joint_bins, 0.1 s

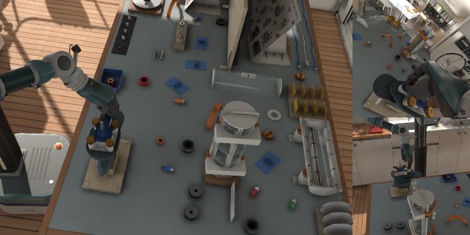R joints 108 83 -123 128 -138 56 -110, 475 -296 251, 8 -2 -100, 99 -12 8, 0, tips 15 38 124, 23 51 125, 5 57 126, -10 43 56, -22 42 51. Torso joints 826. Camera 596 -1043 1163, 9 62 -78, 100 -3 9

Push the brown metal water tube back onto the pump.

128 128 128 128 129 128 128 0 128 125 129 128 130 129 128 130 129 128 128 128 128 128 128 128
